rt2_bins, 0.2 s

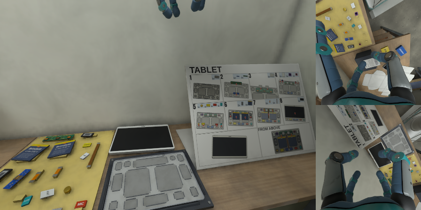R 440 -180 382, 10 -26 -96, 1 97 -26, 60, tips 0 -37 123, 36 0 123, 0 36 123, -36 0 123. L 349 272 252, -1 0 -100, -96 -29 1, 20, tips 0 17 123, 96 0 108, 0 -16 123, -96 0 108. Base. Head -18 23. Camera 164 -29 293, 87 -29 -40, -32 -95 0

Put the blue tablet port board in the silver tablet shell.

0 129 127 128 128 128 128 134 128 128 128 128 128 128 128 128 128 128 128 128 129 127 128 128 128 128 215 128 128 128 128 128 128 128 128 128 128 128 128 128 129 123 128 128
